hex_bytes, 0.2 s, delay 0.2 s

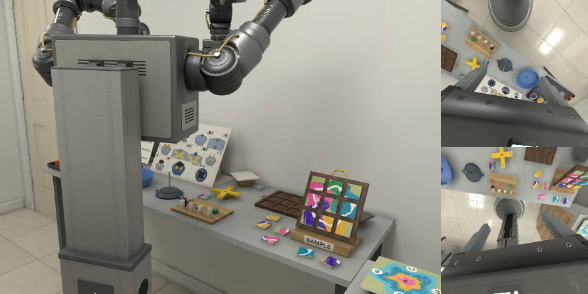R -2 76 1293, 0 100 0, 96 0 -27, 110. L -303 143 1395, 0 100 0, -96 0 27, 110. Base. Camera 1415, 0 24 97, 100 -2 0

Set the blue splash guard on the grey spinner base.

8008008008008008000008008008008008008000008008006A5
